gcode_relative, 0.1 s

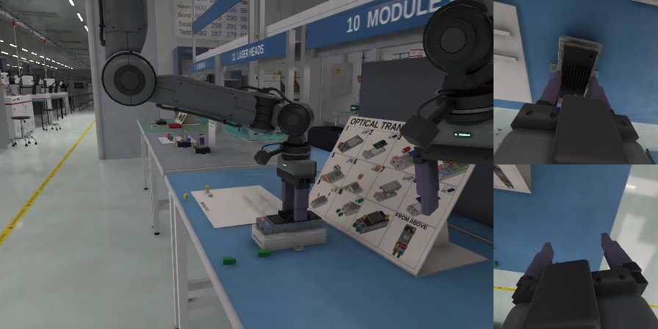R 258 -260 195, 26 -3 -97, 3 -100 4, 94. L 344 133 68, 0 -1 -100, -31 -95 1, 52. Base. Camera -209 -427 341, 58 78 -21, 80 -60 0

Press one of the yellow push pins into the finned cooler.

T2 G91 G1 X-0.1 Y0.0 Z6.9
